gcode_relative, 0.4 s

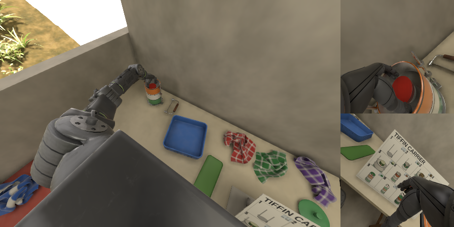R 60 -400 988, 0 0 -100, 100 0 0, 81, tips 13 -10 103, 18 89 104, 3 90 105, -11 90 102, -24 88 86. L 578 535 962, 0 0 -100, -100 2 0, 69, tips 13 2 104, 20 -79 105, 6 -80 105, -8 -34 55, -18 -33 50. Base. Head 35 55. Camera 111 42 1543, 47 33 -82, 57 -82 0

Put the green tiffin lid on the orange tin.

T2 G91 G1 X-9.9 Y-1.0 Z41.0 A0.0 B0.1 C-0.7 S68.8
